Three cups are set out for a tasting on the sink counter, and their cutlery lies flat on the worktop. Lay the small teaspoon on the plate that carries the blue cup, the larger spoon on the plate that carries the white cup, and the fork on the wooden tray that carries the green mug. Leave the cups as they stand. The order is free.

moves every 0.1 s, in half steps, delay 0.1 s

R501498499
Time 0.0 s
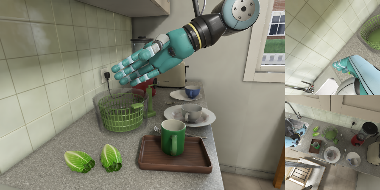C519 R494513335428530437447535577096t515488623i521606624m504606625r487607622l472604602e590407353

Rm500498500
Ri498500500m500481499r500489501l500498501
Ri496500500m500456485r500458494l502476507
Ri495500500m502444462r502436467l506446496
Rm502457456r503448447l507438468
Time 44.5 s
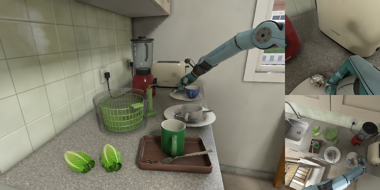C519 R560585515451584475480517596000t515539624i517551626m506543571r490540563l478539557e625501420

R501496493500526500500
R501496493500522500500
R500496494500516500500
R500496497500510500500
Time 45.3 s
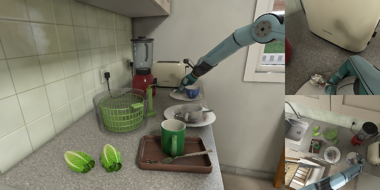C519 R560586514448584483497518598000t515539624i517551626m506543571r490540563l478539557e621495416

hold
Rt500503499
Rt500501500i500499500
Rt500499500i500501500
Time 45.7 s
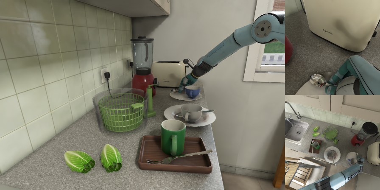C519 R559586514448584483497518598000t515539624i517551626m506543571r490540563l478539557e621495416

Rt500496500i499506500m500500502r500500502l500500501
Rt500493500i499509500m500500503l500500502
Rt500492500i499509500
Rr500500502
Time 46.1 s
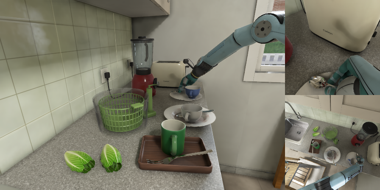C519 R559586514448584483497518598000t515535624i516556625m506543572r490540564l478539558e621495416

Rt500498500m500500501l501500501
hold
Rt501502500
hold
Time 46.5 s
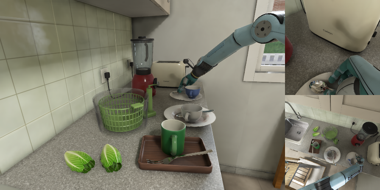C519 R559586514448584483497518598007t515530625i516561626m506544574r490540566l479539559e621495416

hold
hold
hold
R501490499e494496494
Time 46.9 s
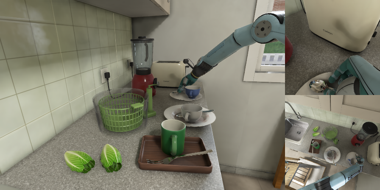C519 R559586514448584483497518598006t515532625i516561626m506544574r490540566l479539559e621495416

R501480501
R503462503
R506444503
R511422500
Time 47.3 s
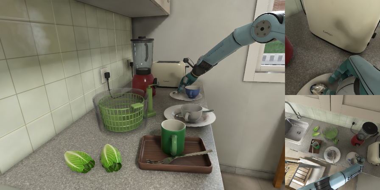C519 R559584515448584483497518598005t515532624i516561626m506544574r490540566l479539559e620494416

R517406494t500499500i500502500
R525398488t500495500i500505500
R528396485t500492500i500508500
R528404485t500489500i500511500
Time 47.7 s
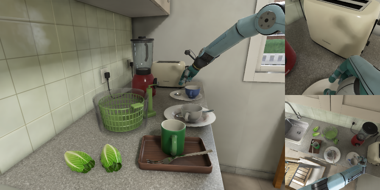C519 R562571514448584483497518598007t515531624i516563625m506544574r490540566l479539559e621486413

R522418485t500490500i500510500
R517438488t500494500i499506500
R512456490
R508474494
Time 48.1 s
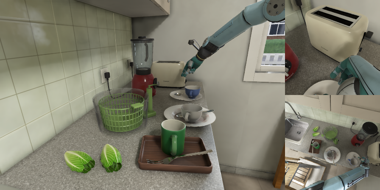C519 R565557513447584484497518598025t515519625i516574626m506544574r490540566l479539559e624476409

hold
hold
hold
hold
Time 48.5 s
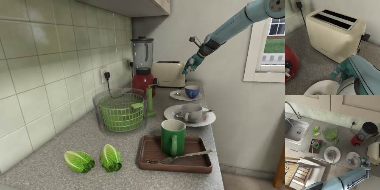C519 R566555512448584483497518598025t515519625i515575626m506544574r490540566l479539559e624475408

hold
hold
hold
hold
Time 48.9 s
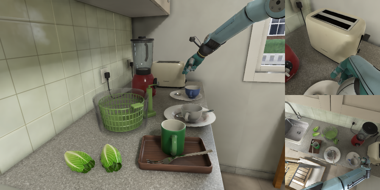C519 R566554512448584483497518598025t515519625i515575626m506544574r490540566l479539559e624475408

hold
hold
hold
hold
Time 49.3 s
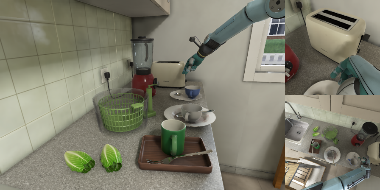C519 R566554512448584483497518598025t515519625i515575626m506544574r490540566l479539559e624475408

done
